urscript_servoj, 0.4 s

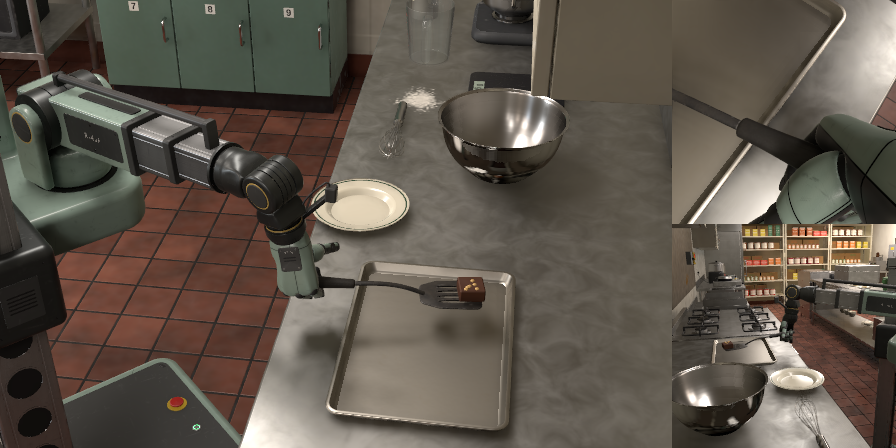R joints 76 95 75 71 8 -88 57, 248 -532 50, 54 38 -75, -44 -63 -64, 35, tips 46 -14 120, 19 32 90, 7 40 66, -10 38 57. Torso joints 614. Camera -497 -1685 1073, 47 69 -55, 82 -58 -2
servoj([1.3341, 1.6569, 0.075, 0.071, 0.1450, -1.5414, 0.9893])
rq_move(162)
set_thumb([0.046, -0.014, 0.120])
set_index([0.019, 0.032, 0.090])
set_middle([0.007, 0.040, 0.066])
set_ring([-0.010, 0.038, 0.057])
set_torso([0.614])

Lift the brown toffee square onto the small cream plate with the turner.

servoj([1.3460, 1.6645, 0.065, 0.061, 0.1726, -1.6035, 0.6559])
rq_move(160)
set_index([0.019, 0.030, 0.089])
set_middle([0.007, 0.044, 0.064])
set_ring([-0.010, 0.038, 0.056])
